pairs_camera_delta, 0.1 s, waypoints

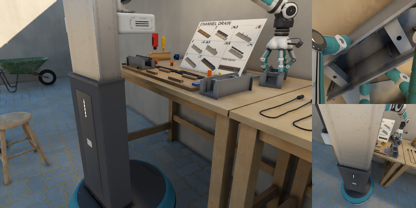R 573 -171 990, 1 94 34, -81 -19 55, 70, tips 0 -43 146, 106 -35 135, 24 35 146, -24 36 146, -107 -35 135. Base. Camera 1100, -1 -94 -34

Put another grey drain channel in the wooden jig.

position x=+0 y=-3 z=-1 rotation rx=+0.2 ry=-0.7 rz=-0.4 grip=-14 thumb thumb_x=+0 thumb_y=+23 thumb_z=-8 index index_x=-7 index_y=+2 index_z=+5 middle middle_x=-9 middle_y=-17 middle_z=-6 ring ring_x=+10 ring_y=-19 ring_z=-6 little little_x=+8 little_y=+3 little_z=+6 | base forward=+0 left=+0 turn_left=+0.0
